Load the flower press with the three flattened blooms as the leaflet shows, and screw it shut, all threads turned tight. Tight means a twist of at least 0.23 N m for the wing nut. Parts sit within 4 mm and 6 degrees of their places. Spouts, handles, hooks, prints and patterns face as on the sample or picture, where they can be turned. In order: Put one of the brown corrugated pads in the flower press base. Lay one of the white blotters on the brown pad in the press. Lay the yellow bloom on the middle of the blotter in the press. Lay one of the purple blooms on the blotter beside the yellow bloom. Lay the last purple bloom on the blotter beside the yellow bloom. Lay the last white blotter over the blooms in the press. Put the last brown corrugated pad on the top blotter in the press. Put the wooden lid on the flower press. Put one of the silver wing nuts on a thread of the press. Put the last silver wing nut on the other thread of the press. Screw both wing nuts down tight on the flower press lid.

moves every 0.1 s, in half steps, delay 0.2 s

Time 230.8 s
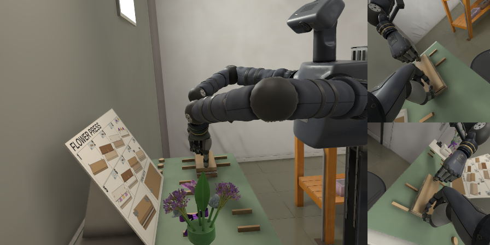C513 R510587533499600501488500401007t515531625i515563626m506543574r490540566l479539559e553524621 L511587494500600500488500401008t515469625i515437625m506456574r490460566l479461560e544523403

R500500500500562500500e507464496 L500500500500562500500
R501500502500562500500t501501499e502502503 L501500502500562500500t499499500
R501500502500566500500e494536506 L501500502500566500500
R500498500500570500500 L500500500498570501500
R497498499498578501500i500499500 L500502500498576501500
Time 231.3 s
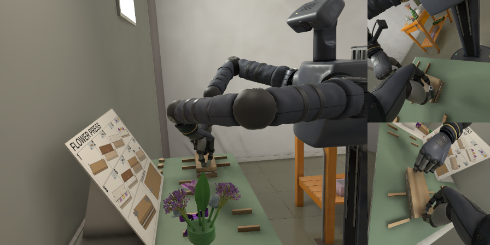C513 R511588533500600501432501426007t515531624i515563625m506543574r490540566l479539559e556514622 L511587494500600501432501427007t515469625i515437626m506456574r490460566l479461560e537529414

R497498499498584501500 L500500500498582501500e474500573
R497498499498588501500 L500500500500586500500
R499498498501584502500t500499500i499502500 L500500500500582500500t499501499i500499500e482492567
R499494498501548502500 L500494500498548501500
R499488498500504500500t501499501i499503501 L502488499498502501500t498502499i500498500
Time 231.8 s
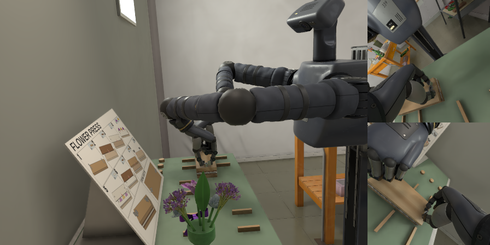C513 R510587533500600500400500493008t515530624i515562625m506543574r490540566l479539559e549519615 L511588494500600501400500493007t515469625i515438626m506456574r490460566l479461560e530531431

R502478499502458499500 L502478499500458500500
R503472501502424499500t501502500i500499500e548486557 L502472499500426500500t499500500i500501500
R503480501499412498500e553494561 L500480500500410500500t501494499i501507498r500500499l500500499
R500492500499410498500e544496548 L500492500500408500500t501499501i500501500r499500500l501500500
R500498500500416500500i500499500e529490526 L499498498500416500500t501496500i500505499r500500499
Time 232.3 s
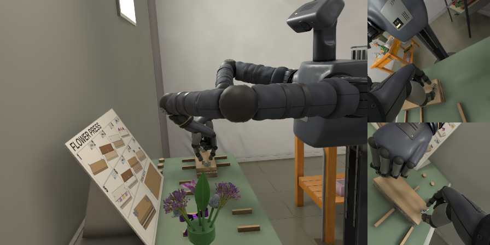C513 R510583533500600501405500468009t516529625i515564626m506543574r490540566l479539559e551517617 L511583494500600500405500468010t514471624i515437626m506456574r490460566l479461560e531528429

R497498499498426501500 L499500498502426499500t500501501i499497501r500500501
R498498501497430499500 L502500499503432501500e531486443
R498500501499432498500e496536505 L502500499501432502500t500501500
R500500500500432500500e486564500 L500498500500432500500
R502502499500428500500e477576491 L500500500500432500500
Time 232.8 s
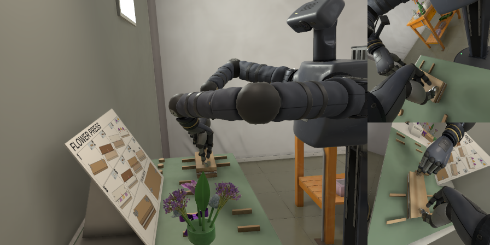C513 R510582533500600500451500413007t516531624i515563626m506543574r490540566l479539559e558517624 L511582494500600500452500412006t515468624i515438625m506456574r490460566l479461560e538526411

R500502500500424500500 L500500500500426500500
R500500500500420500500 L500500500500420500500
R502498499500428500500 L503498501503428501500e526436495
R502500499500438500500 L501498502503440501500
R499500503500444500500e471504464 L501498502500444500500
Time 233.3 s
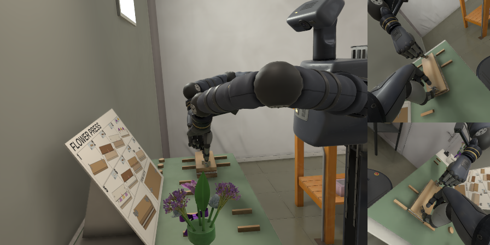C513 R510582533500600500519500402007t516531624i515563626m506543574r490540566l479539559e551531620 L511582494500600499519499402007t515469624i515438625m506456574r490460567l479461560e547516402

R498500501500446500500 L501500502499444498500e504462517
R500500500501444502500 L500500500499444498500e496504501
R499502498501442502500 L499500498500442500500e488536493
R499502498502440499500 L499500498501436502500e483544499
R500500500502426499500 L497500499501424502500
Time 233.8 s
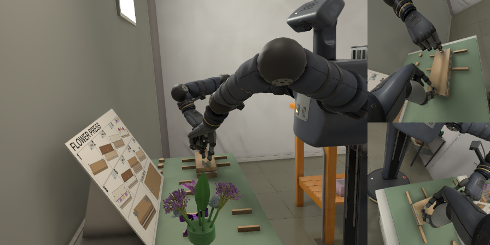C513 R510582534499600500567501426007t516531624i515563626m506543574r490540566l479539559e543533609 L511582494500600499566499425007t515469624i515438625m506456574r490460567l479461560e549505404

R500498500500412500500e467486429 L498498501500412500500
R500500500500406500500e469476425 L499498503500404500500
R500500500500414500500e478460435 L499500503500412500500
R500500500500448500500 L501500502500448500500
hold
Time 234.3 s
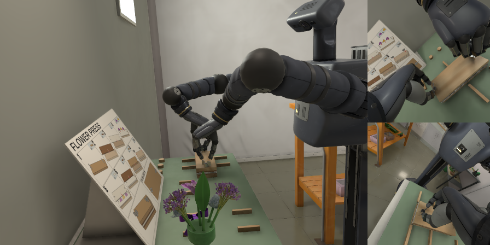C513 R510582533500600500600500493007t516531624i515563626m506543574r490540566l479539559e535531592 L511582494500600500600500493007t515469624i515438625m506456574r490460567l479461560e542509413

hold
L500500500498500501500
hold
hold
R500502500501498502500e501490497 L500502500
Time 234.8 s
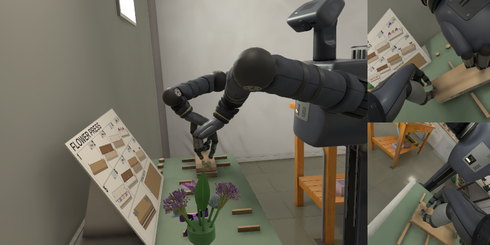C513 R510582533500600500600500508007t516531624i515563626m506543574r490540566l479539559e533528588 L511582494499600500600501508007t515469624i515438625m506456574r490460567l479461560e539508419

R502512499501490502500e499486491 L500514500
R502522499500484500500e496488483 L500524500501500497500
R500524500500488500500e496496486 L500524500
R500520500500502500500 L500518500500506500500
R500512500500538500500 L500510500500536500500
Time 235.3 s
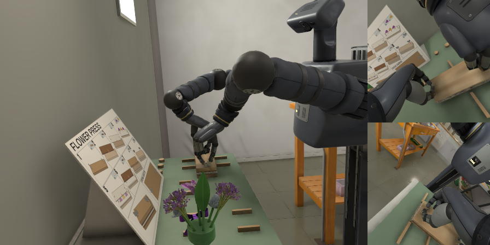C513 R510585533500600500599500515007t516531624i515563626m506543574r490540566l479539559e533526586 L511586494501600500600499508007t515469624i515438625m506456574r490460567l479461560e538510420

R501504502500572500500 L502504499500570500500
R501498502500586500500 L502500499500584500500e536504432
R502498499498588501500t500501500 L502500499500586500500
R500500500498582501500 L500500500502580499500e532494457
R500500500498574501500 L501500502502574499500e523478477
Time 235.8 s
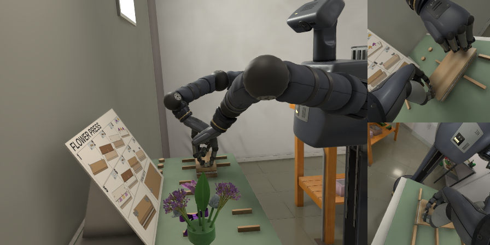C513 R510587533500600501593501464008t515530624i515563626m506543574r490540566l479539559e536528594 L511588494501600499590499457007t515469624i515437626m506456574r490460567l479461560e542512409

R500498500500568500500 L502500499503568501500
R500498500500564500500 L500498500501560502500
R500500500498560501500t501501500 L498498501500556500500e498532489
R500500500498558501500i500499499e533484543 L500500500500560500500i500501499
R500500500498562501500t502502500 L501500497500564500500
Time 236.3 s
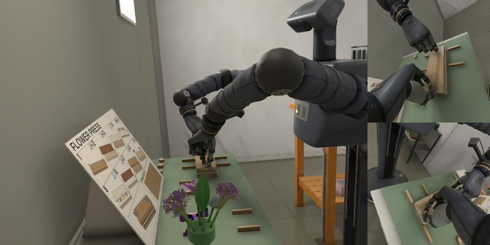C513 R510587533500600501550501414008t514530624i515563626m506543574r490540566l479539559e544528610 L511587494500600499547499412008t515469624i515437626m506456574r490460567l479461560e548509403

R500498500500568500500 L502500499502568499500
R500498500500572500500e533466531 L501500502502572499500i500502500e475546517
R500500500500576500500t501503500 L501500502500574500500
R501500502498572501500t501507498i501495499m500500498r500501498l500500499e523444509 L500500500501572502500
R502500499498564501500t501509497i501493498m500500497r500500497l501500497 L502500499501564502500
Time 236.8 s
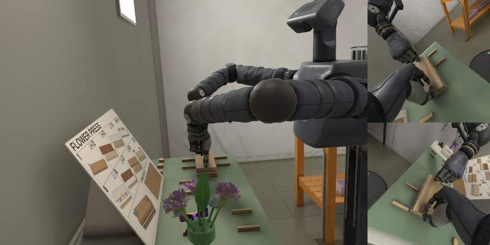C513 R510587533500600501489501401007t515531624i516563625m506543574r490540566l479539559e553522620 L511587494501600500486500401008t515469624i515437625m506456574r490460567l479461560e544524403

R502500499500558500500t501505498i501495499e508460494 L500500500500556500500t499499500
R502500499500558500500t501503499i500497499m500500497r500500497e503490498 L500500500500556500500
R500498500500562500500t501502500i500499500m500500497r500500497l500501498e498520504 L500500500500560500500
R500498500500564500500m500500497r500501498e490546507 L500500500500562500500
R498500501498570501500m500500497r500501498e481546493 L500500500498566501500
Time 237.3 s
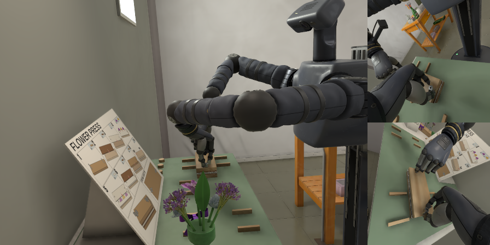C513 R511588533500600501436501423003t514534623i516561625m506544571r490540562l479539556e556511620 L511588494500600500433501425008t515469625i515437625m506456574r490460567l479461560e537530413

R497500499498582501500i500498499 L500500500498576501500i500502500
R497498499501588502500m500500499 L500500500500584500500e475496574
R497498499501590502500 L500500500500588500500t498499500
R499496498499566503500t501502500i500499500 L500498500498564501500t498501500i500498500
R500490500500522500500t501500500i500500501 L501492502498520501500t498502500i500498499
